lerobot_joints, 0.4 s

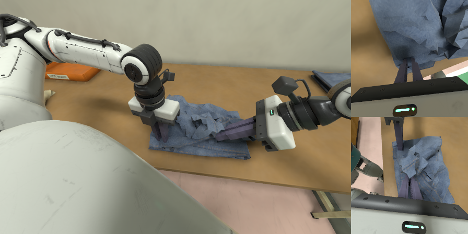R joints 89 33 -84 108 109 -61 -29, 388 49 866, -12 61 -78, 98 18 -1, 7. L joints 113 65 -104 142 100 -83 88, 293 214 824, 3 -6 -100, 23 -97 6, 14. Torso joints 216. Base. Head 35 48. Camera 134 45 1184, 55 38 -74, 57 -82 0
{"right_j1.pos": 89.4, "right_j2.pos": 32.7, "right_j3.pos": -84.1, "right_j4.pos": 107.7, "right_j5.pos": 109.2, "right_j6.pos": -61.3, "right_j7.pos": -29.1, "right_grip.pos": 6, "left_j1.pos": 113.1, "left_j2.pos": 64.8, "left_j3.pos": -104.1, "left_j4.pos": 141.5, "left_j5.pos": 100.5, "left_j6.pos": -83.1, "left_j7.pos": 88.4, "left_grip.pos": 11, "t1.pos": 216.5, "forward.pos": 0.0, "left.pos": 0.0, "turn_left.pos": 0.0, "pan.pos": 35.0, "tilt.pos": 47.9}

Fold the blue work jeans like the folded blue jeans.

{"right_j1.pos": 89.6, "right_j2.pos": 34.3, "right_j3.pos": -84.0, "right_j4.pos": 107.1, "right_j5.pos": 109.9, "right_j6.pos": -62.3, "right_j7.pos": -31.0, "right_grip.pos": 4, "left_j1.pos": 112.6, "left_j2.pos": 64.6, "left_j3.pos": -104.7, "left_j4.pos": 141.5, "left_j5.pos": 100.0, "left_j6.pos": -83.3, "left_j7.pos": 88.5, "left_grip.pos": 11, "t1.pos": 217.0, "forward.pos": 0.0, "left.pos": 0.0, "turn_left.pos": 0.0, "pan.pos": 35.0, "tilt.pos": 47.9}
